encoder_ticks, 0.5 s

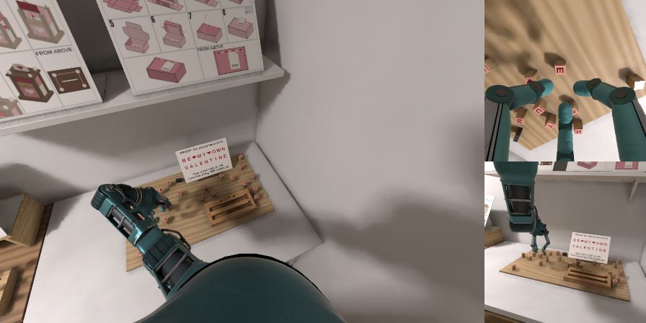R joints -59 38 63 -41 -103 -92, 395 386 109, 0 0 -100, -79 61 0, 28, tips 0 -26 152, 18 10 151, -18 10 151. Torso joints 715. Base. Camera 107 7 825, 64 6 -76, 9 -100 0
1378,2481,2770,1581,875,996,28,0,-26,152,18,10,151,-18,10,151,715,0,0,2048

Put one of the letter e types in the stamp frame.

1388,2501,2630,1593,974,1067,34,0,-26,153,22,12,152,-22,12,152,715,0,0,2048
